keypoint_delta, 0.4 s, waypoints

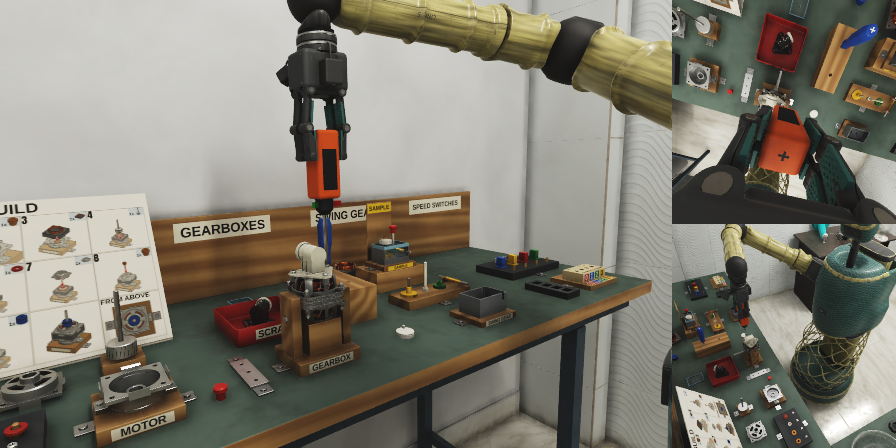R -23 -22 693, 0 100 0, 84 0 55, 42. Base. Camera 315, 0 14 99, 100 3 0

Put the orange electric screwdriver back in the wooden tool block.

R500466503509501506493501494 B500500500
